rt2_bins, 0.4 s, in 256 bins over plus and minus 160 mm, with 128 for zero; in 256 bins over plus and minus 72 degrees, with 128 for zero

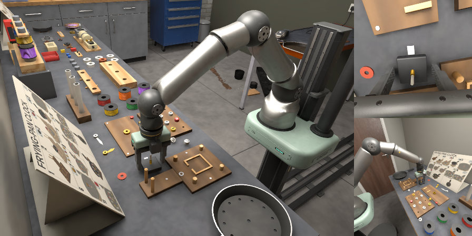R 645 -24 22, 1 0 -100, -99 11 -1, 70. Camera 915 482 600, -48 -67 -57, -84 54 6

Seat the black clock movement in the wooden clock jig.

0 128 128 128 128 129 128 190
